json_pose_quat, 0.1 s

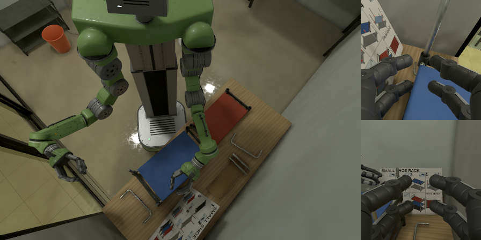R 511 -357 396, 70 71 0, 71 -70 0, 20, tips 18 -18 147, 18 18 147, -18 18 147, -18 -18 147. L 610 51 275, 60 -68 -42, -67 -71 20, 20, tips 19 18 146, 18 -18 147, -18 -18 147, -18 17 146. Base. Camera 639 39 1303, -34 7 -94, 12 99 3
{"right": {"position": [0.511, -0.357, 0.396], "rotation": [0.271, -0.654, -0.273, -0.652], "gripper": 0.020, "thumb": [0.018, -0.018, 0.147], "index": [0.018, 0.018, 0.147], "middle": [-0.018, 0.018, 0.147], "ring": [-0.018, -0.018, 0.147]}, "left": {"position": [0.610, 0.051, 0.275], "rotation": [0.275, 0.799, -0.262, 0.465], "gripper": 0.020, "thumb": [0.019, 0.018, 0.146], "index": [0.018, -0.018, 0.147], "middle": [-0.018, -0.018, 0.147], "ring": [-0.018, 0.017, 0.146]}, "base": [0.000, 0.000, 0.000]}

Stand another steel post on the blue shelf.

{"right": {"position": [0.512, -0.357, 0.396], "rotation": [0.270, -0.654, -0.273, -0.652], "thumb": [0.018, -0.018, 0.146], "index": [0.018, 0.019, 0.146], "middle": [-0.018, 0.019, 0.146]}, "left": {"position": [0.616, 0.103, 0.251], "rotation": [0.252, 0.844, -0.215, 0.422], "gripper": 0.019, "ring": [-0.018, 0.018, 0.147]}}
